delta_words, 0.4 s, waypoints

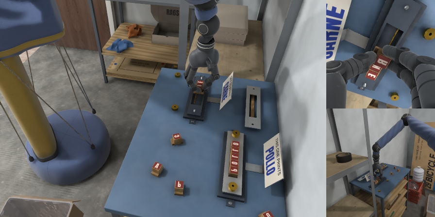R 144 687 828, 0 100 1, -99 0 -16, 13, tips 0 -19 176, 15 12 176, -15 22 179. Base. Camera 761, -1 70 71, 100 1 0

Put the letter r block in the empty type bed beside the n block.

R left 2 down 9 near 1 tipaway 0 close 13t500510496i500499500m500485495 B500500500
